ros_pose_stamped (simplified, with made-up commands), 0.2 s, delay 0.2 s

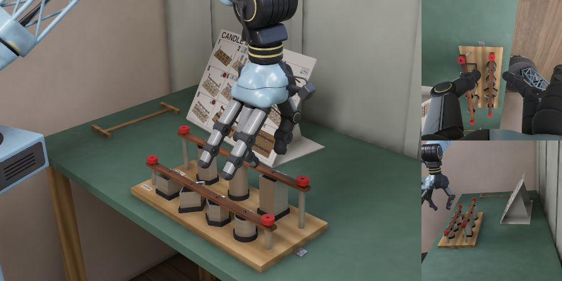R 254 -613 239, 0 0 -100, -94 33 -1, 47, tips 0 -36 175, 30 125 157, 0 34 178, -30 124 157. Base. Camera -624 -1020 719, 77 47 -43, 50 -87 -5
pose: {position: {x: 0.2535, y: -0.6133, z: 0.2386}, orientation: {x: -0.577, y: 0.817, z: -0.003, w: 0.000}}
gripper: {position: 0.0465}
thumb: {thumb_x: 0.0000, thumb_y: -0.0361, thumb_z: 0.1754}
index: {index_x: 0.0303, index_y: 0.1245, index_z: 0.1571}
middle: {middle_x: 0.0000, middle_y: 0.0337, middle_z: 0.1784}
ring: {ring_x: -0.0303, ring_y: 0.1244, ring_z: 0.1569}
base: {forward: 0.0000, left: 0.0000, turn_left: 0.000}

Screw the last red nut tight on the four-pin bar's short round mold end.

finished: true
